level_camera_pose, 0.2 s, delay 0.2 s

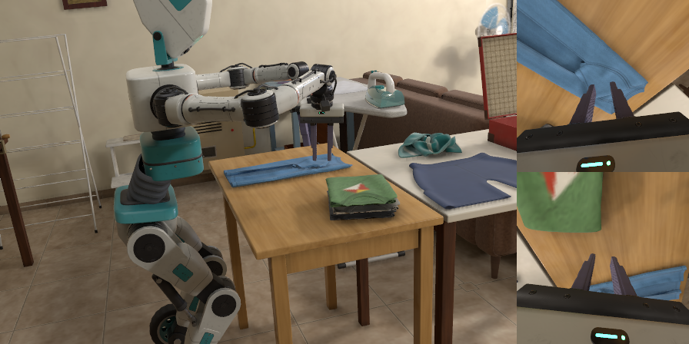R 157 468 1534, -3 99 14, -99 -6 15, 34. L 141 492 1803, 8 99 -14, 51 8 85, 33. Base. Camera 582, -3 31 95, 100 9 0
R539617633497599514401494515034 L535623701508599486551508585033 B500500500

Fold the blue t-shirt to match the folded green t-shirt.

R546618643496598517400495504032 L538623708507599484566507575033
